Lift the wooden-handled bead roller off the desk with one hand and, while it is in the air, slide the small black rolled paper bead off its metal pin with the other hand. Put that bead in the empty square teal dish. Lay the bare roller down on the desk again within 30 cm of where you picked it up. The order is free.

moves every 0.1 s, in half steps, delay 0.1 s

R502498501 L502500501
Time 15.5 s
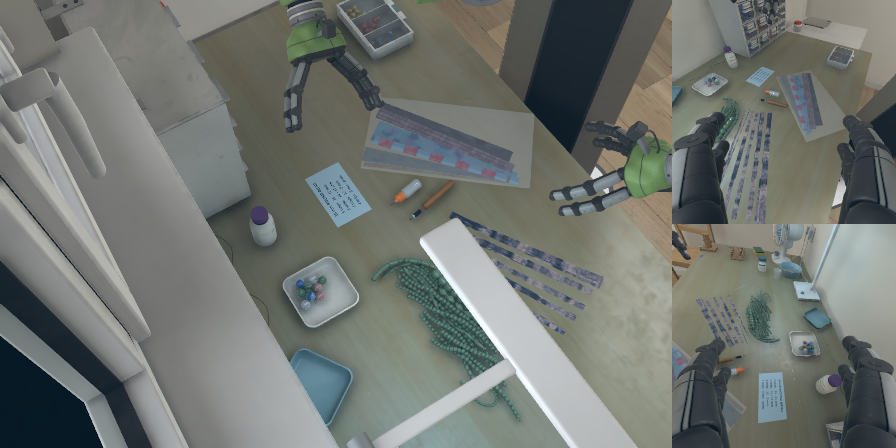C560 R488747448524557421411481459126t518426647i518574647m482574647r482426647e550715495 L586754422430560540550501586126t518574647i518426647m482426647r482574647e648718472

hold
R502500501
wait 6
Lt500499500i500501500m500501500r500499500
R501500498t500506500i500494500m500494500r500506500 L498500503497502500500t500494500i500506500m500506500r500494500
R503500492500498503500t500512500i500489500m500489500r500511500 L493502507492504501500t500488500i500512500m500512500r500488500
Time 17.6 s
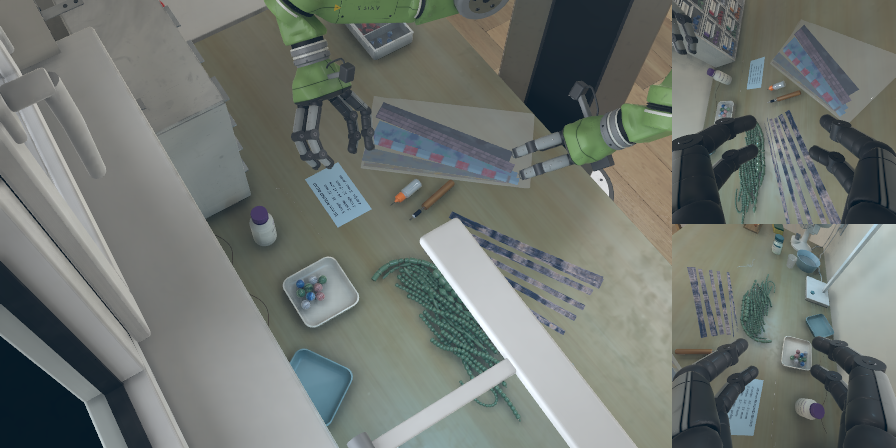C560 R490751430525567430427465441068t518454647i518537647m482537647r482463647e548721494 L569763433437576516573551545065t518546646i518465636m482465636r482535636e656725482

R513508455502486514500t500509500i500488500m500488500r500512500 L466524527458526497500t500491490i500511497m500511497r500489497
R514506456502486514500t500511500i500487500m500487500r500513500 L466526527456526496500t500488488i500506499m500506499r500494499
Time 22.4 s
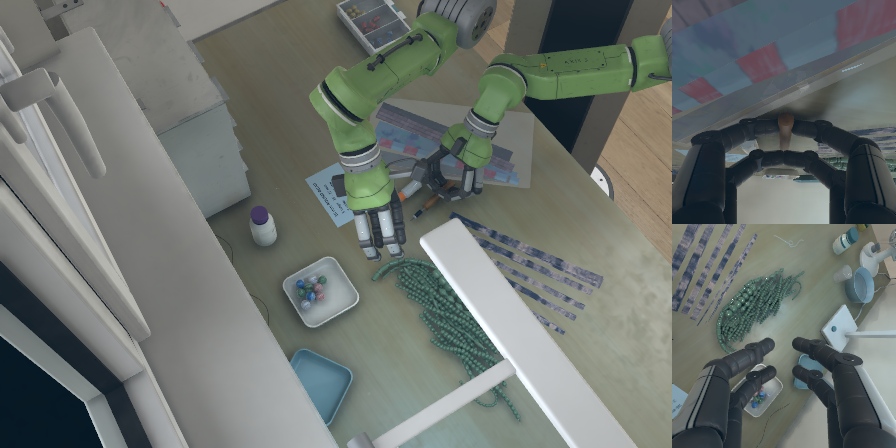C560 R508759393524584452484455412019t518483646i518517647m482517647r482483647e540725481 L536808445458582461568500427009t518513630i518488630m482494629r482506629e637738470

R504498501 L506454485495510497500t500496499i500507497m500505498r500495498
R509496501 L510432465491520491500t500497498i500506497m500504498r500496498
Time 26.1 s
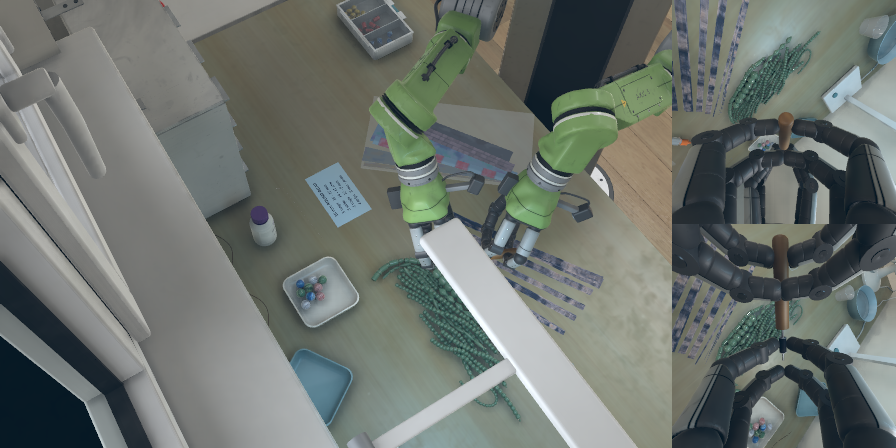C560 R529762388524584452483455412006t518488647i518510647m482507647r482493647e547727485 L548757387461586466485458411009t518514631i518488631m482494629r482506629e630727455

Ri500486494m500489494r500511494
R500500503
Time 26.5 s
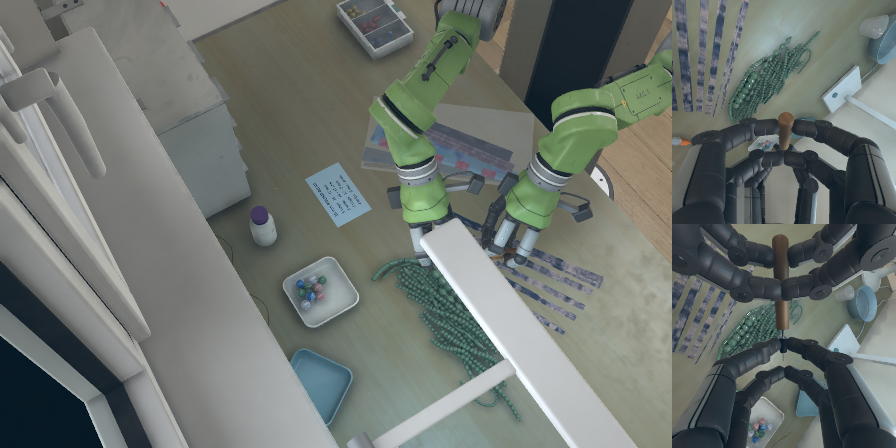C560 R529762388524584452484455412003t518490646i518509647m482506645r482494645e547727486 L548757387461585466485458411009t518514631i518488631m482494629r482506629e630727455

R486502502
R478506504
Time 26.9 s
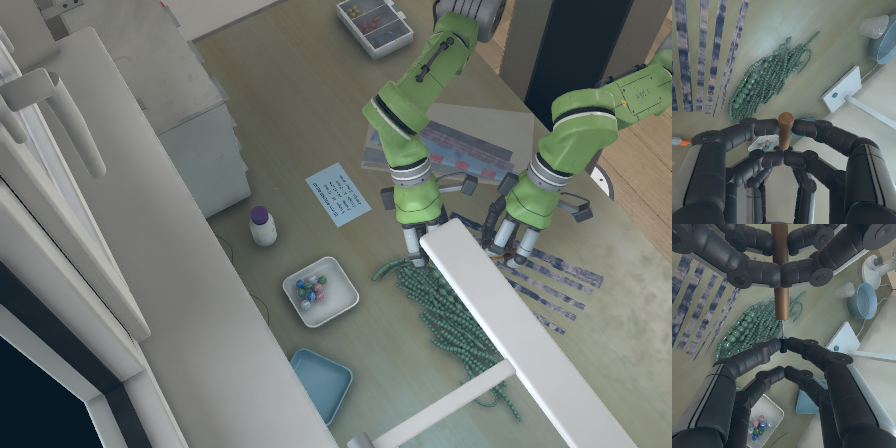C560 R525763388524584452483455412003t518490646i518509647m482506645r482494645e546727485 L548757387461585466485458411009t518514631i518488631m482494629r482506629e630727455

R469506502
R478506504
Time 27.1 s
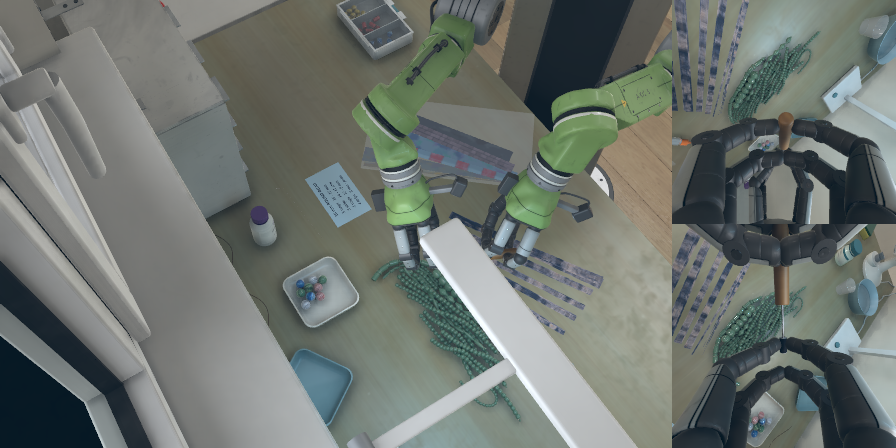C560 R522764388524584452484455412003t518490646i518509647m482506645r482494645e545727484 L548757387461585466485458411009t518514631i518488631m482494629r482506629e630727455

R489502502
L503498502
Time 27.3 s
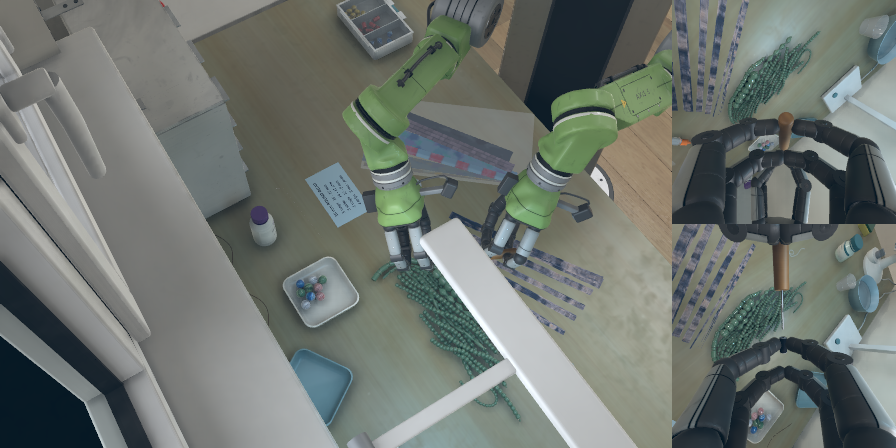C560 R519765388524584452484455412003t518490646i518509647m482506645r482494645e544727483 L548757387461586466485458411009t518514631i518488631m482494629r482506629e630727455

hold
hold
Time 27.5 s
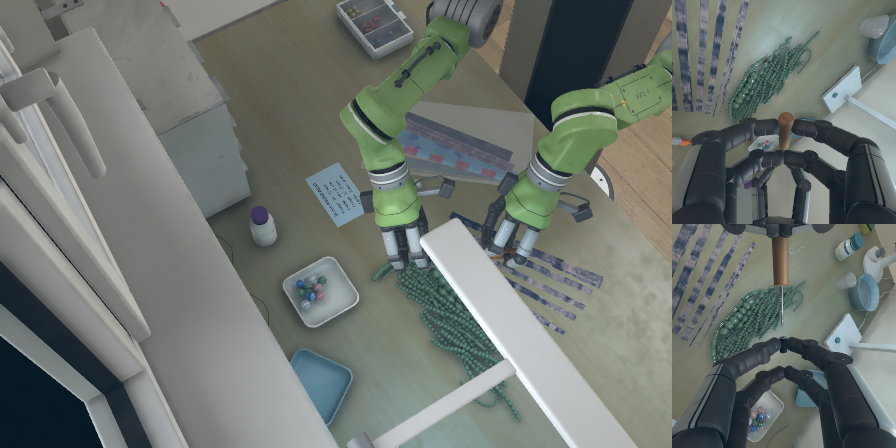C560 R518765388524584452484455412003t518490646i518509647m482506645r482494645e544727483 L548757387461586466485458411009t518514631i518488631m482494629r482506629e630727455

hold
R496502499498496503500
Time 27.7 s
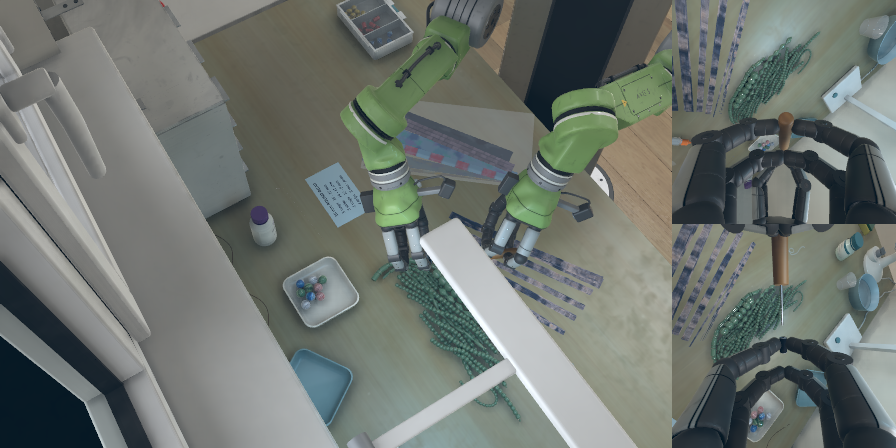C560 R519765389524584452484455412003t518490646i518509647m482506645r482494645e544727483 L548757387461585466485458411009t518514631i518488631m482494629r482506629e630727455

R486510495496492509500 L501502508499498502500
R470524486494484523500 L503514527502490504500
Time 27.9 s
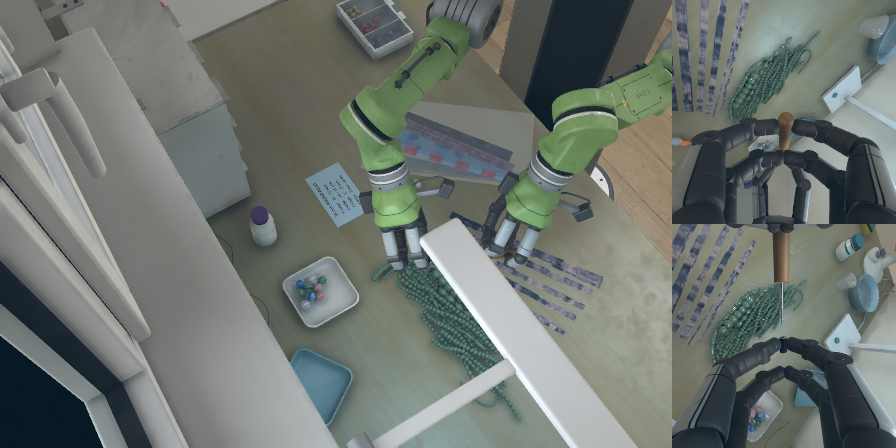C560 R518765388524584452486454413003t518490646i518509647m482506645r482494645e544727483 L548757387460585466485458411009t518514631i518488631m482494629r482506629e630727455

R455534477492476536500 L504528550507482507500
R442542468491468547500 L503544576512472514500
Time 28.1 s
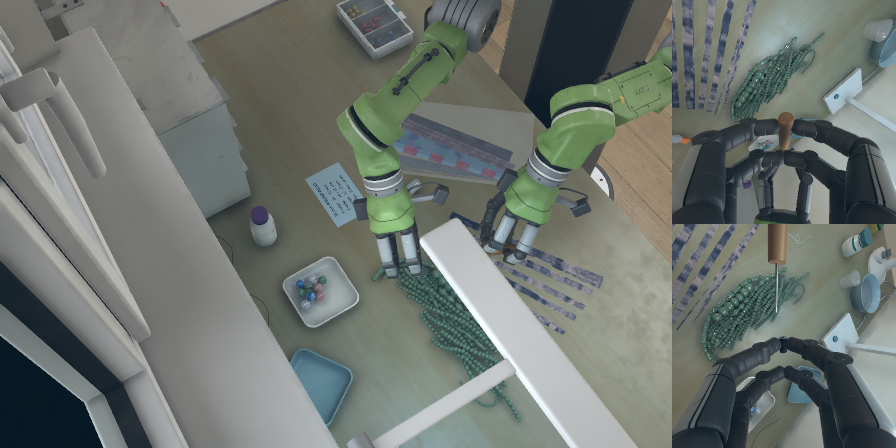C560 R514769386519585451496451413003t518490646i518509647m482506645r482494645e543728481 L549759391461585465490459409009t518514631i518488631m482494629r482506629e631728457

R437546460492464553500 L503558596514464518500
R437544455493462554500 L501566606516460519500t500495497
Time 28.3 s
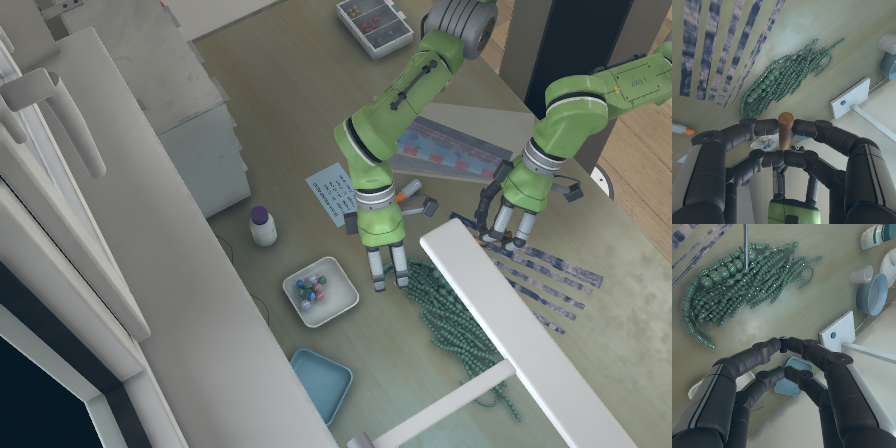C560 R507774382510586450516449415003t518490646i518509647m482506645r482494645e542730479 L548764399460585465503463407009t518514631i518488631m482494629r482506629e635729461

R437542450495462555500 L495568607518460520500t500494497i500507497m500506497r500494497
R437540443497462556500 L490572603518458520500t500493496i500508496m500507496r500493496
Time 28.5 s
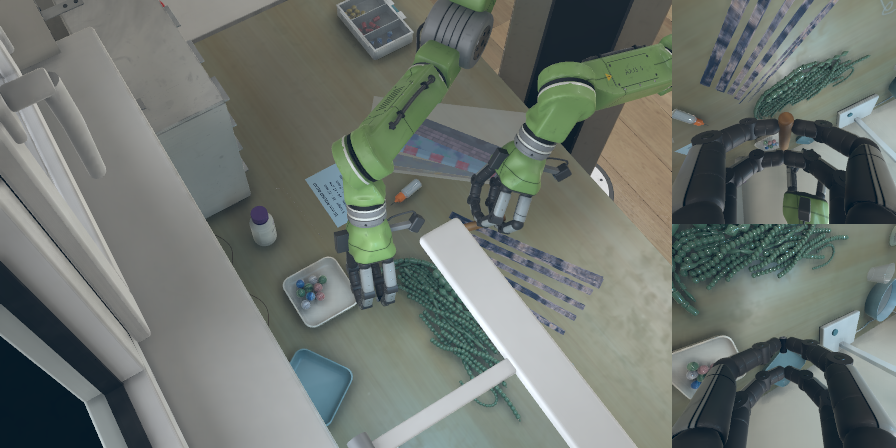C560 R500779377501586449537452420003t518490646i518509647m482506645r482494645e540732476 L548771411459584464519469407009t518514630i518488631m482494629r482506629e641731466

R440540440499464556500 L484574602518458520500t500493496i500510495m500508495r500492495
R443534435502464556500 L478576600518460520500t500492495i500511494m500509494r500491494
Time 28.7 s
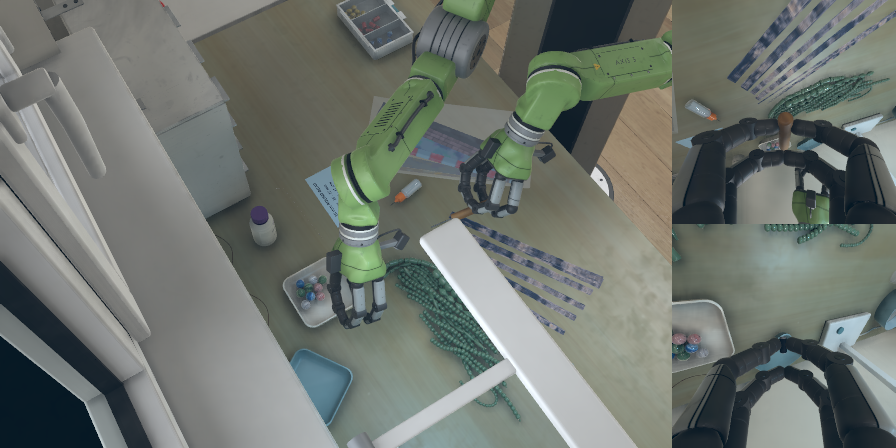C560 R493783371492585448556461427003t518490646i518509647m482506645r482494645e538732471 L547779421459583462536476410009t518513630i518488631m482494629r482506629e645733469

R447530433502464556500 L471576595519460521500i500512493m500510494r500490494
R453524435504468552500 L465572583518464520500t500492495
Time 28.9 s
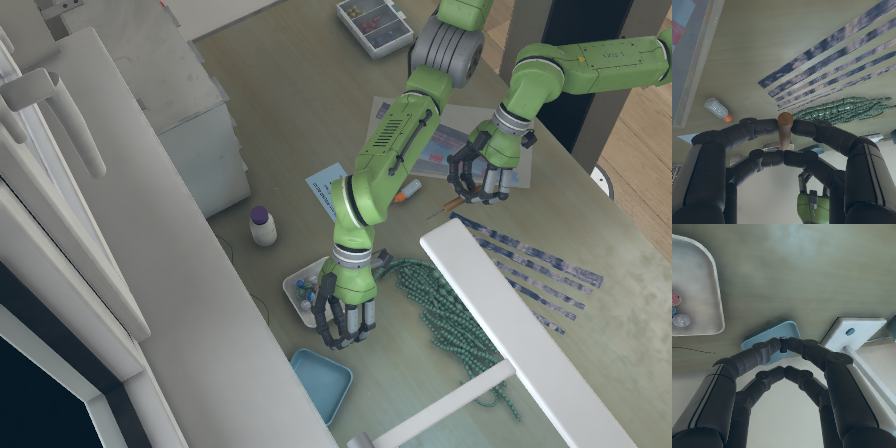C560 R486787364482583447572474436003t518490646i518509647m482506645r482494645e535732466 L544787432459582461550485415009t518513630i518488631m482494629r482506629e646734469

R462520443506474546500 L464564570516468519500
R476510461504482532500 L474542547512478514500
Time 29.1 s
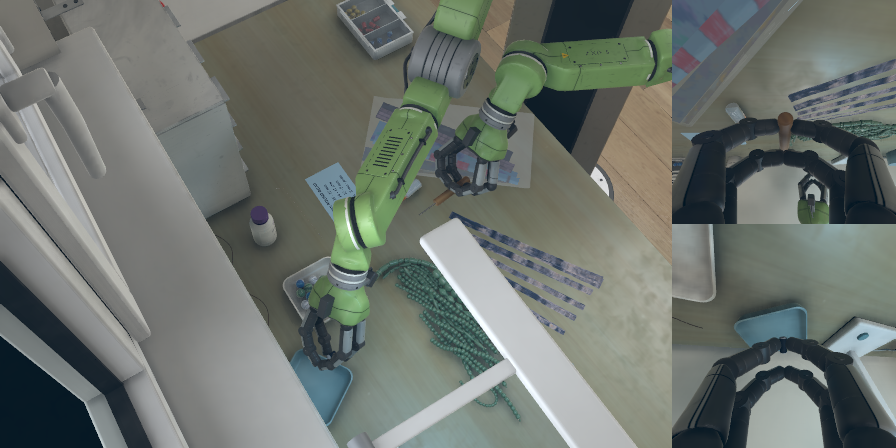C560 R481790357474580446582489444003t518490646i518509647m482506645r482494645e533731460 L539795440458582460562493422009t518513630i518488630m482494629r482506629e643735469

R490504480502490518500 L486522527507488507500
R497500493 L495508511
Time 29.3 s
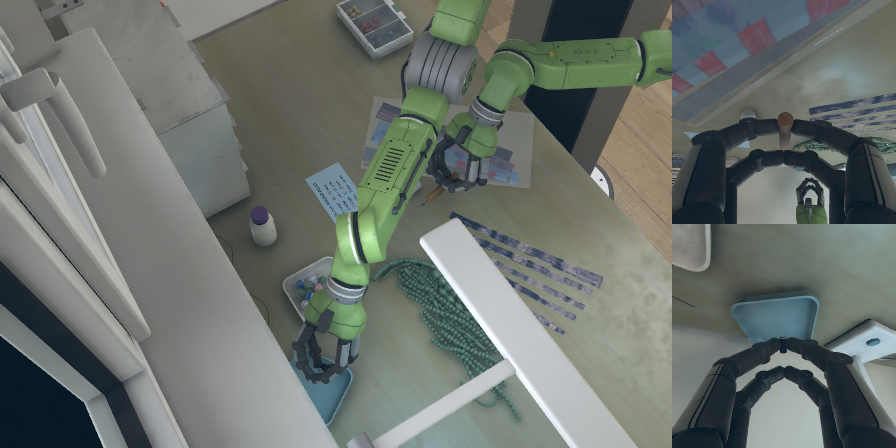C560 R479791353469578446586498449003t518490646i518509647m482506645r482494645e532729456 L537799444458581460568499426009t518513630i518488630m482494629r482506629e640736470

Lt500494497i500509496m500507496r500493496
Lt500497498i500505498m500504498r500496498
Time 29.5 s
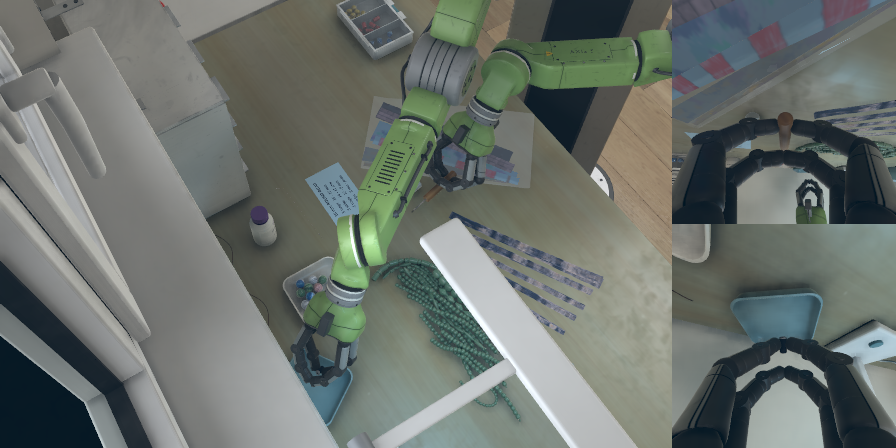C560 R478791352468578446586500450003t518490646i518509647m482506645r482494645e532729455 L536800445458581460568500427009t518513630i518488630m482494629r482506629e639736470

hold
Lt500496498i500506497
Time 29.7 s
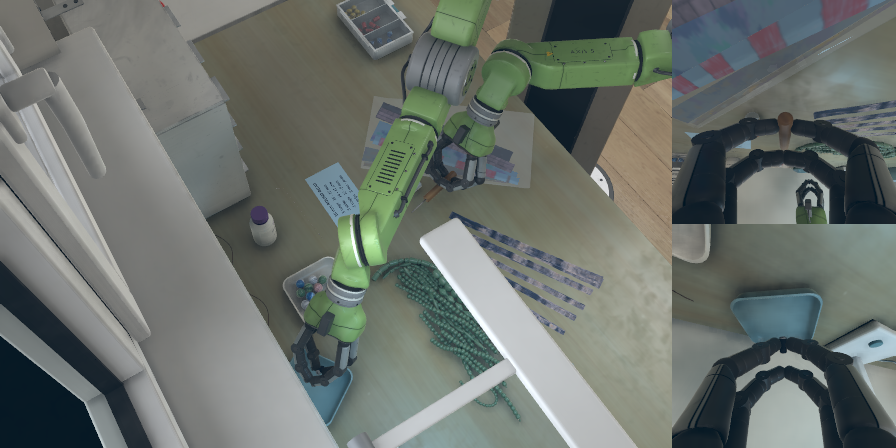C560 R478791353468578446586500449003t518490646i518509647m482506645r482494645e532729455 L536799445458581460568500427009t518513630i518488631m482494629r482506629e639736470

R500502500 L502502501
R497510498 L502508501
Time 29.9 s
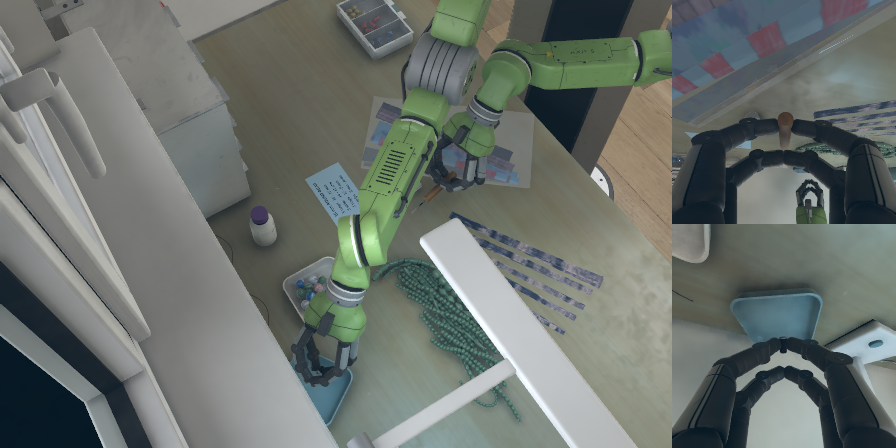C560 R478791352468578446586500449003t518490646i518509647m482506645r482494645e532729455 L536800445458581460568500427009t518514630i518488631m482494629r482506629e639736470

R491522496 L502518501
R487534493 L502526501
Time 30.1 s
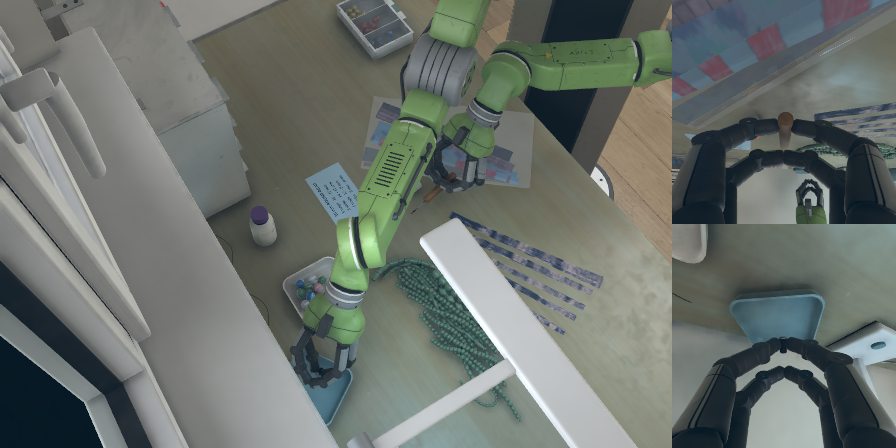C560 R478793352468578446586500449003t518490646i518509647m482506645r482494645e532729454 L536801445458581460568500427009t518514630i518488631m482494629r482506629e639736470

R489540495500502500500 L502530501
R492536494 L500526503
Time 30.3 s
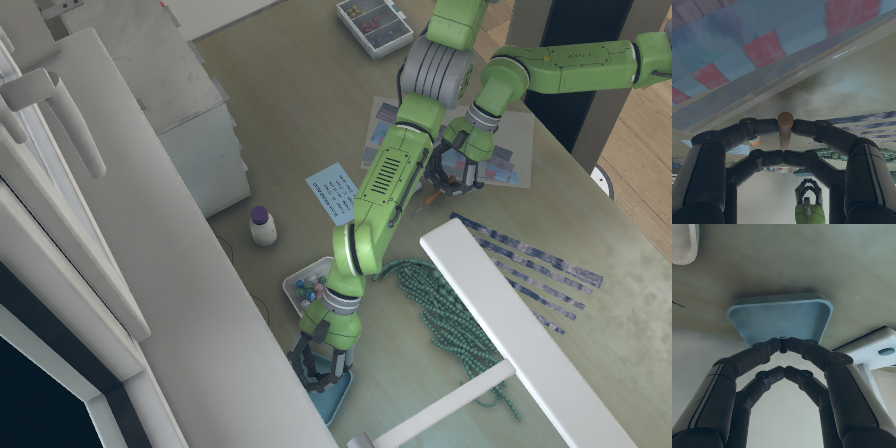C560 R476797351468578446586500449003t518490646i518509647m482506645r482494645e530728452 L536804445458581460568500427009t518514630i518488631m482494629r482506629e638737470

R497526498 L503520502
R500514500 L502510501
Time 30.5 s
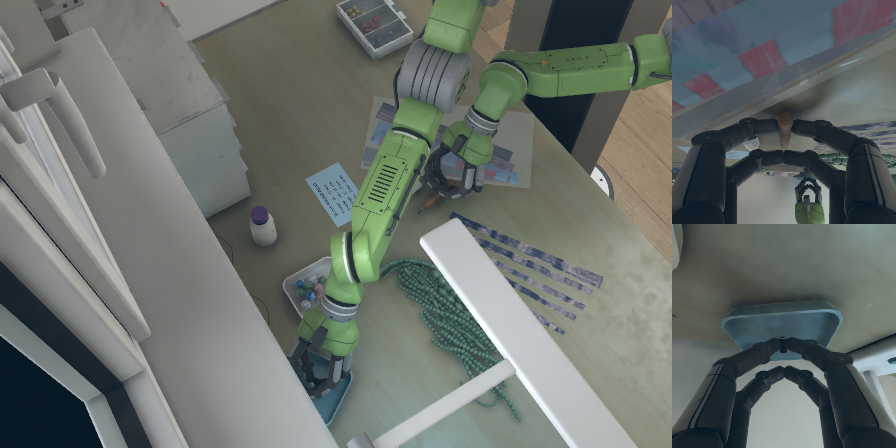C560 R475801350468578446586500449003t518490646i518509647m482506645r482494645e529727450 L536807445458582460568500427009t518514630i518488631m482494629r482506629e638737470

hold
hold
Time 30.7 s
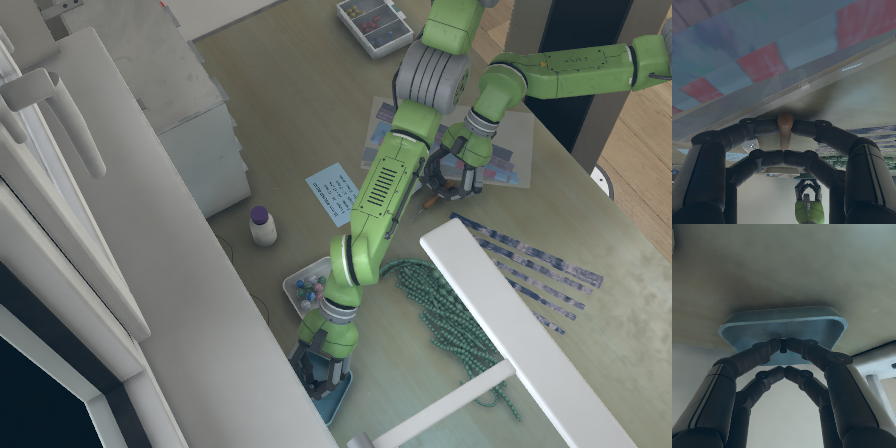C560 R475803350468578446586500449003t518490646i518509647m482506645r482494645e528726449 L536808445458581460568500427009t518514630i518488631m482494629r482506629e637738470

R503498502e498496499 Le503508500
Re498492496
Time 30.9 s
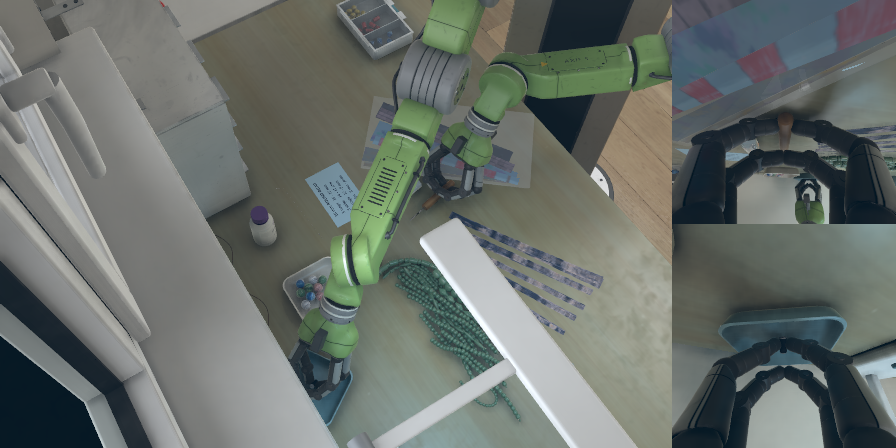C560 R475803350468578446586500449003t518490646i518509647m482506645r482494645e528726448 L536808445458581460568500427009t518514630i518488631m482494629r482506629e637738470

hold
hold
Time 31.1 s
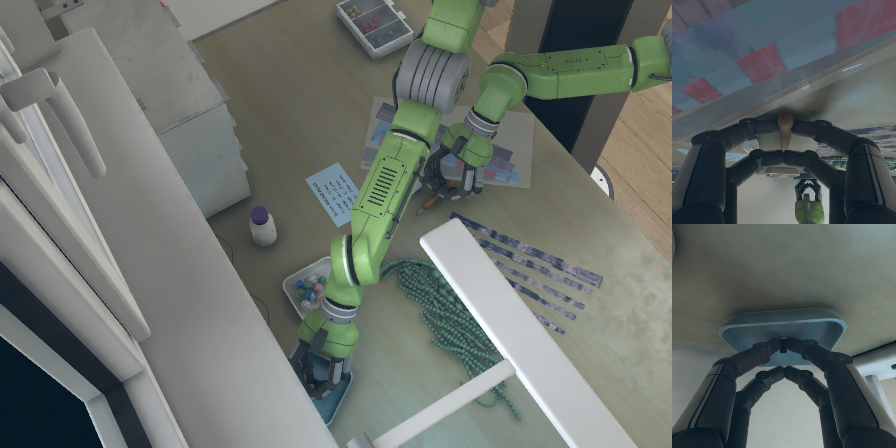C560 R475803350468578446586500449003t518490646i518509647m482506645r482494645e528725448 L536808445458581460568500427009t518514630i518488631m482494629r482506629e638738470

Rt500507497i500490496m500492497r500508497 Lt500497498i500504498m500503498r500497498
Rt500502499i500496499m500497499r500503499 Lt500499500i500502500m500501500r500499500
Rt500499500i500501500m500501500r500499500 Lt500501500i500499500m500499500r500501500
Rt500499500i500501500m500501500r500499500 Lt500501500i500499500m500499500r500501500
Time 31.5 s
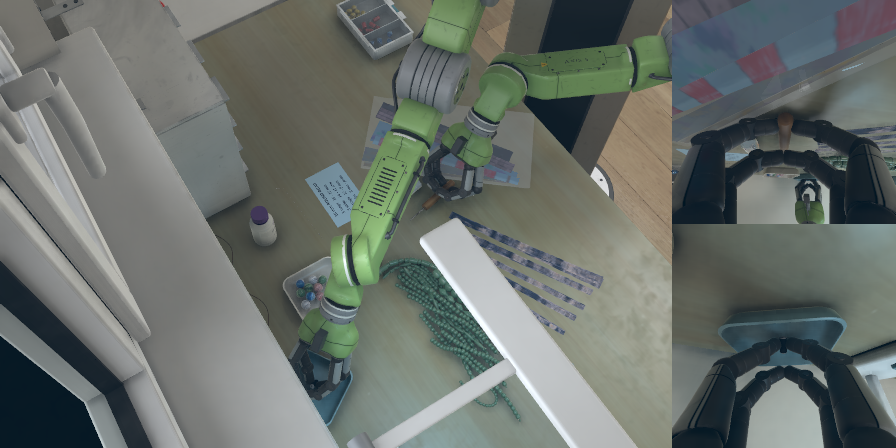C560 R475803350468578446586500449004t518490647i518510647m482506646r482494646e528725448 L536808445458582460568500427010t518514630i518488631m482494630r482506630e638738470

Rt500498500i500502500m500502500r500498500 Lt500502500i500498500m500498500r500502500
Rt500498500i500502500m500502500r500498500 Lt500503500i500498500m500498500r500502500
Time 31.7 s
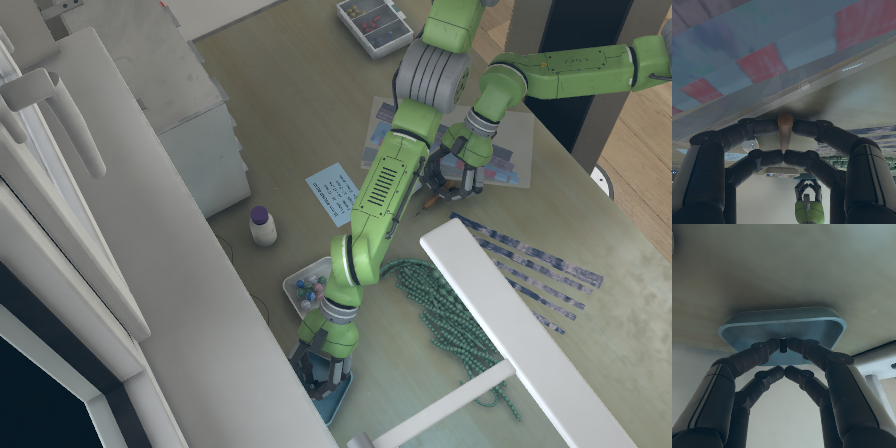C560 R475803350468578446586500449007t518488647i518511647m482507646r482493646e528725448 L536808445458582460568500427012t518515631i518487631m482493630r482507630e638738470

Rt500495500i500505500m500506500r500494500 Lt500506500i500494500m500493500r500507500
Rt500497499i500505499m500507500r500493500 Lt500508500i500491500m500490500r500510500
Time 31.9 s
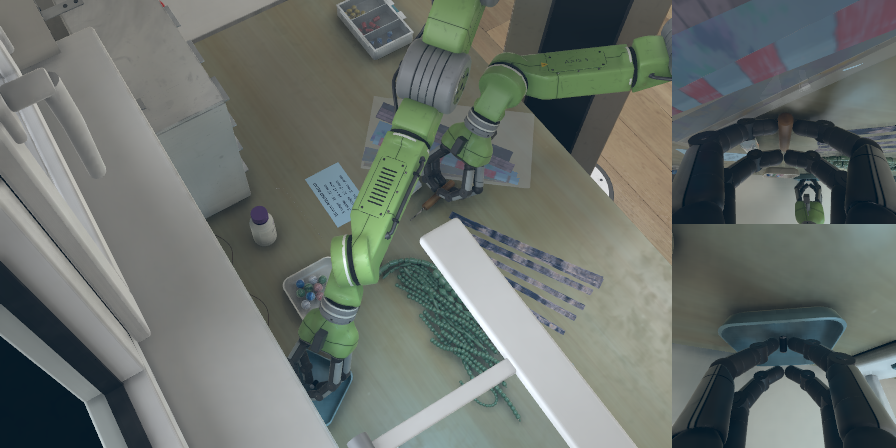C560 R475803350468578446586500449009t518487647i518512647m482508646r482492646e528725448 L536808445458582460568500427013t518516630i518486630m482492630r482508630e638738470

Rt500498500m500506501r500494501 L502500501t500507500i500491500m500491500r500509500
Rm500504501r500496501 Lt500505501i500493500
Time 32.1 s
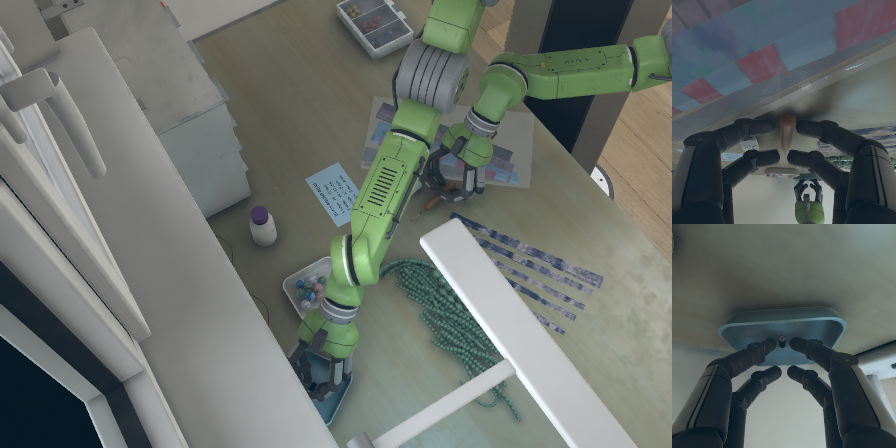C560 R475803350468578446586500449015t518484646i518515647m482512646r482488646e528725448 L536808445458582460568500427022t518520630i518482630m482487630r482513630e638738470

Lm500497501r500503501
R502498501 Lt500501501i500497501
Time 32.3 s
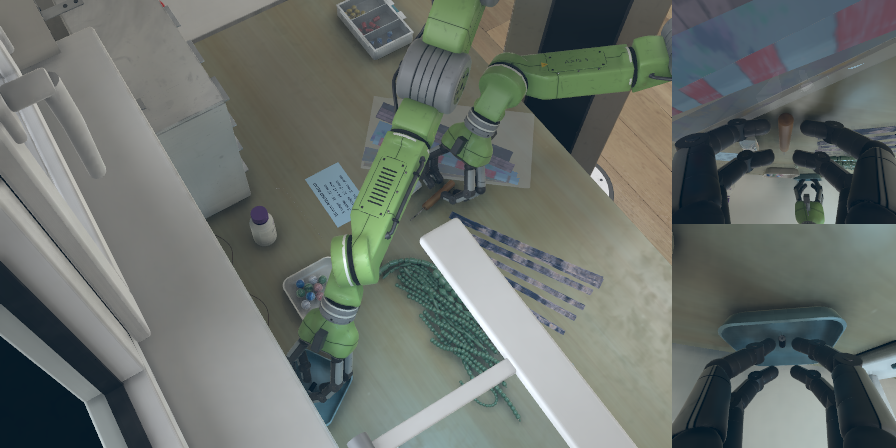C560 R475803350468578446586500449017t518484647i518517646m482515646r482485646e528725448 L536808445458582460568500427029t518523630i518478630m482482630r482518630e638738470

Lt500500501i500499501
R503494502 L502496501t500496501i500503501
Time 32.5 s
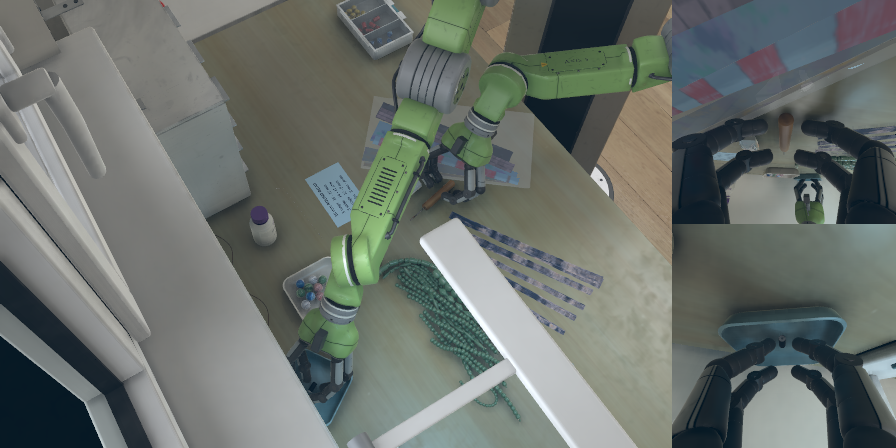C560 R475803350468578446586500449017t518484647i518517646m482516646r482484646e528725448 L536808445458582460568500427032t518524630i518476630m482481631r482519631e638738470

R504486505 L503490502t500497500i500500501m500501499r500499499
R506470509 L506474502m500500499r500500499
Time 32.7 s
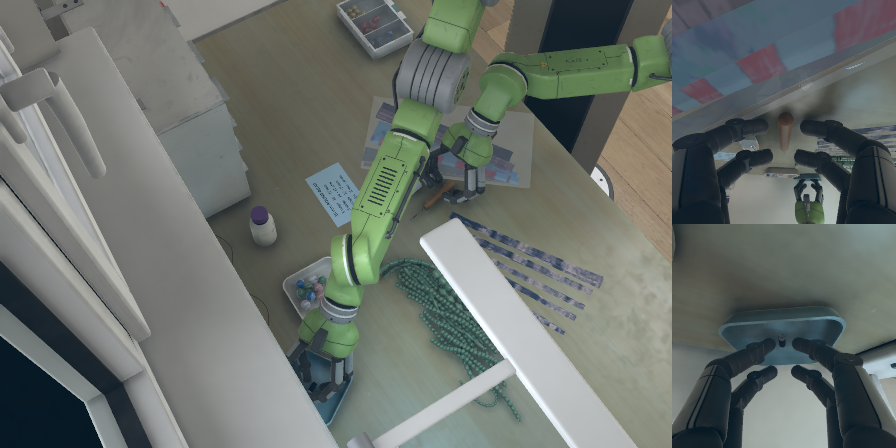C560 R475802350468578446586500449017t518484647i518517646m482516646r482484646e528725448 L536807445458582460568500427029t518522631i518477631m482481631r482519631e638738470

R511454515t500497500i500502500m500503500r500497500 L512458501t500501500i500499500m500497500r500503500
R517438527t500492500i500508500m500509500r500491500 L528450495t500508500i500494500m500490501r500510501
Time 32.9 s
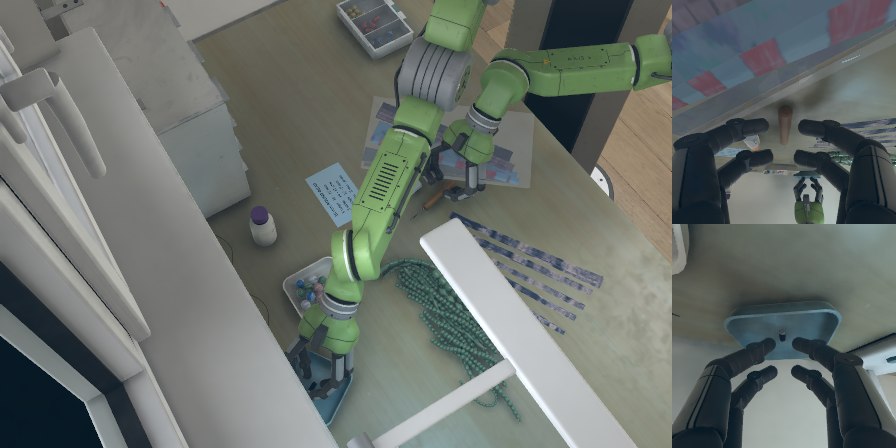C560 R476799351468578446586500449017t518484647i518517646m482516647r482484647e529726450 L537804445458582461568500427028t518521630i518477631m482481630r482519630e639738470

R523428536t500487500i500513500m500514500r500486500e527524551 L544444487t500510501i500492500m500489501r500511501
R527424541t500487500i500514500m500514500r500486500e527524551 L562444478r500509500
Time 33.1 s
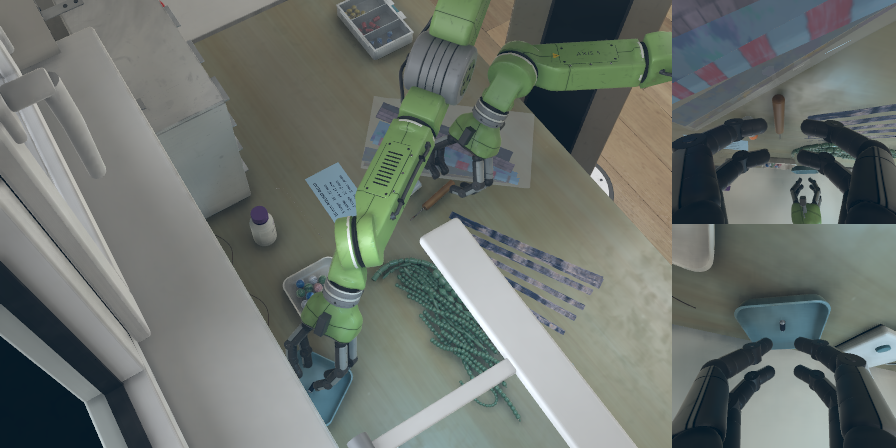C560 R478792355468578446586500449027t518478647i518521646m482521647r482479647e531728455 L540799444458581461568500427036t518526631i518474631m482475631r482524631e642737470

R528430540i500509500 L567448474t500503500
R521450530 L558460477e554494504
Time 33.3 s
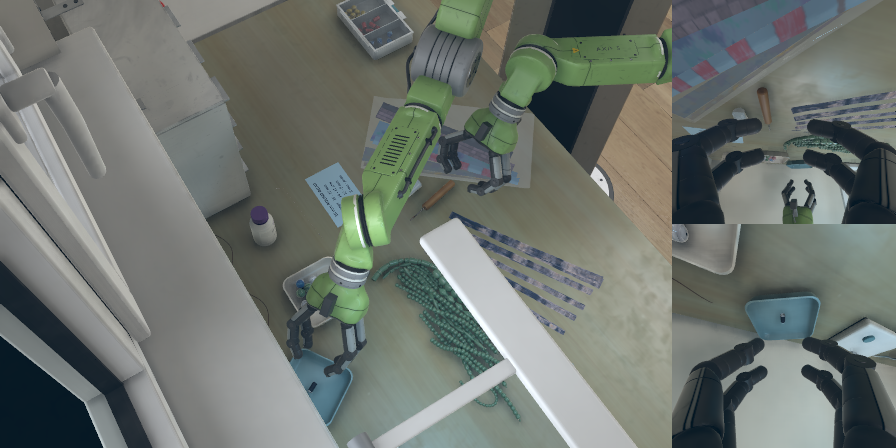C560 R480784359468578446586500449045t518469647i518530646m482530647r482470647e534731461 L547793442457582461568500427045t518531631i518470631m482471631r482530631e649736470

R511474515 L540472485e537498504
R503490507 L521486491e518498503
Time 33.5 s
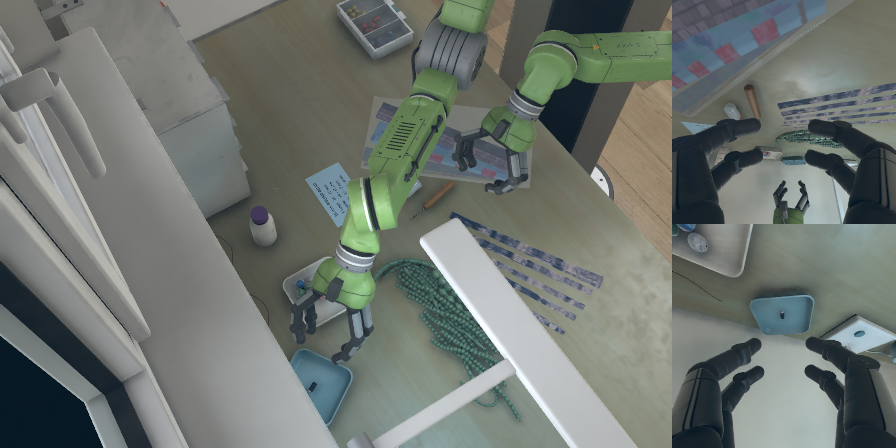C560 R482780362468578446586500449049t518467647i518532646m482533647r482467647e537732464 L553789440457581461568500426046t518531631i518469631m482470631r482531631e655735470

Le504498501
R500500503
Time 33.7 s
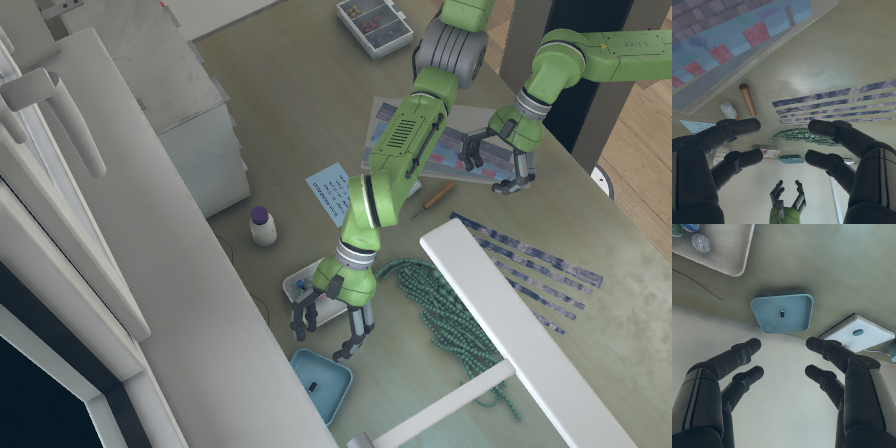C560 R482779362468578446586500449049t518467647i518533646m482533647r482467647e537732465 L554788439457581461568500427046t518531631i518469631m482470631r482531631e657735470

L500500503
hold
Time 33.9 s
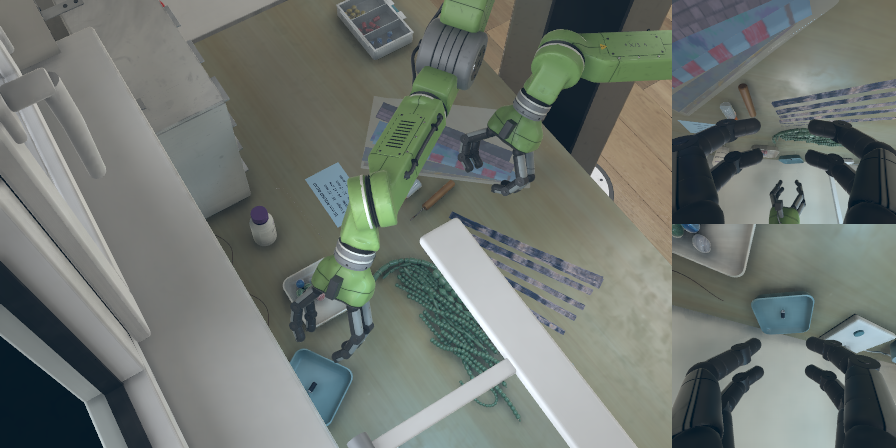C560 R482779362468578446586500449049t518467647i518533646m482533647r482467647e537732465 L554788439458581461568500427046t518531631i518469631m482470631r482531631e657735470

hold
hold
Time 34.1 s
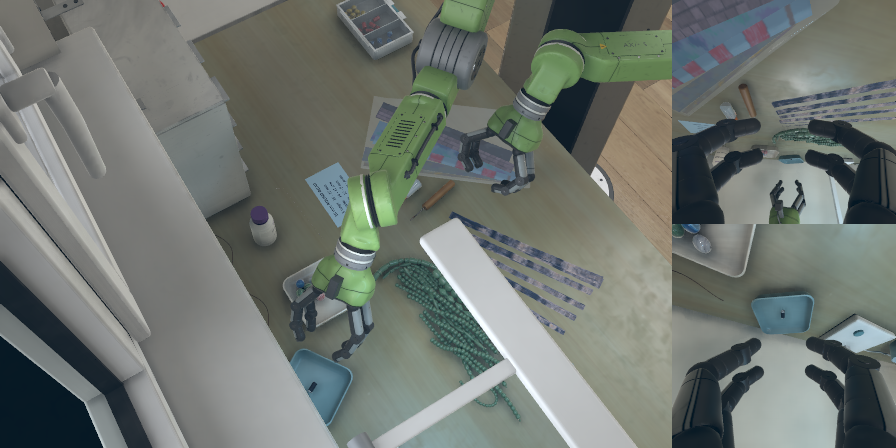C560 R482779362468578446586500449049t518467647i518533646m482533647r482467647e537732465 L554788439458581460568500427046t518531631i518469631m482470631r482531631e657735470

hold
hold
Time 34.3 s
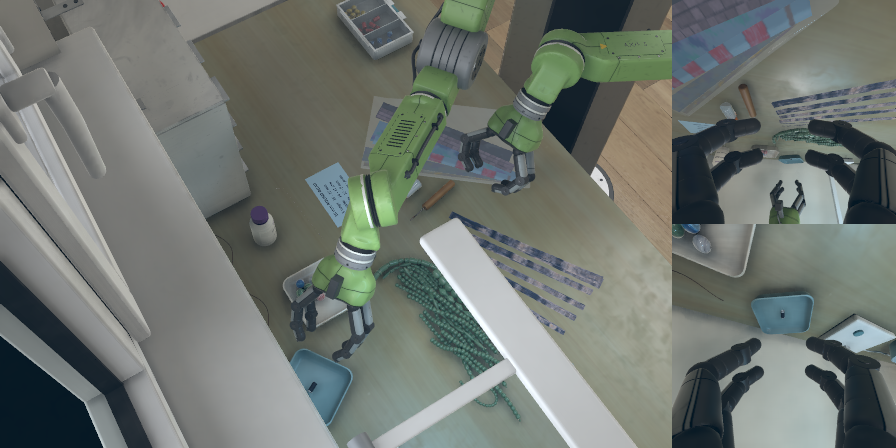C560 R482779362468578446586500449049t518467647i518533646m482533647r482467647e537732465 L554788439458581460568500427046t518531631i518469631m482470631r482531631e657735470

hold
hold
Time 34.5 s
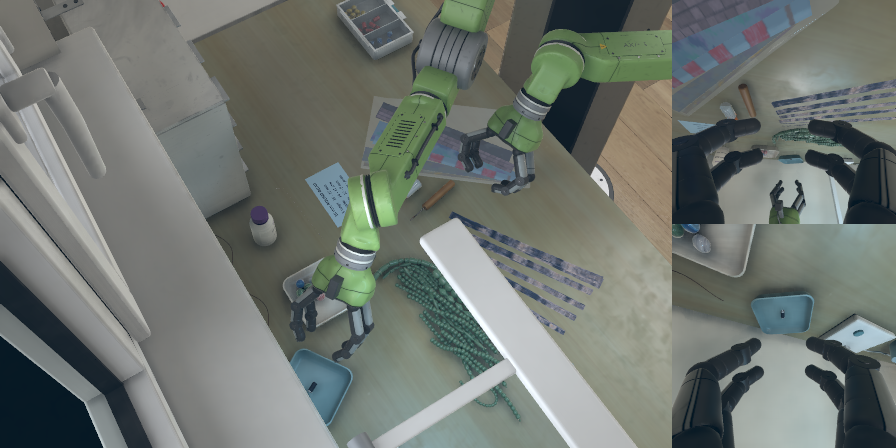C560 R482779362468578446586500449049t518467647i518533646m482533647r482467647e537732465 L554788439458581460568500427046t518531631i518469631m482470631r482531631e657735470

hold
hold
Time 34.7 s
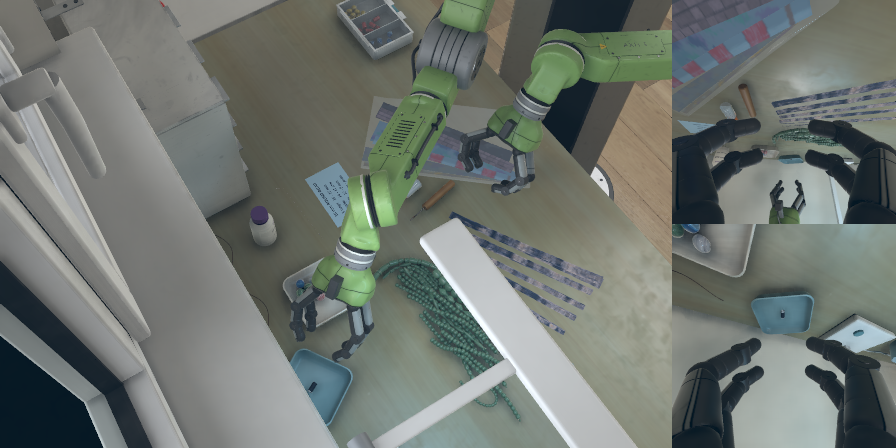C560 R482779362468578446586500449049t518467647i518533646m482533647r482467647e537732465 L554788439458581460568500427046t518531631i518469631m482470631r482531631e657735470

hold
hold
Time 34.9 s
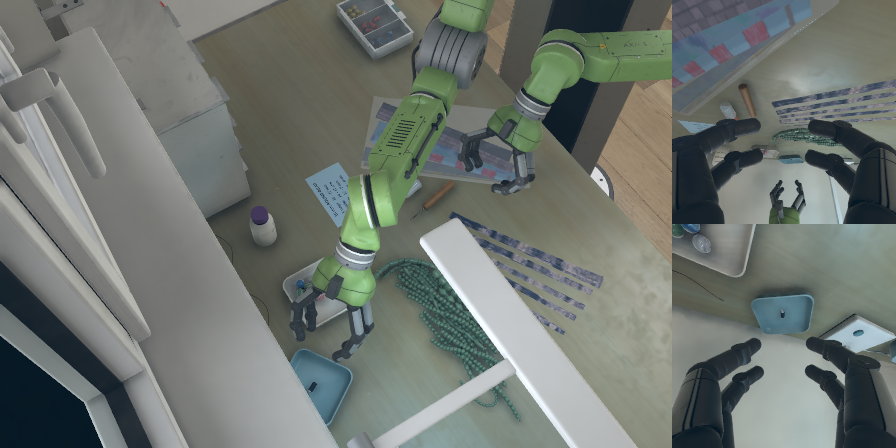C560 R482779362468578446586500449049t518467647i518533646m482533647r482467647e537732465 L554788439458581460568500427046t518531631i518469631m482470631r482531631e657735470

done
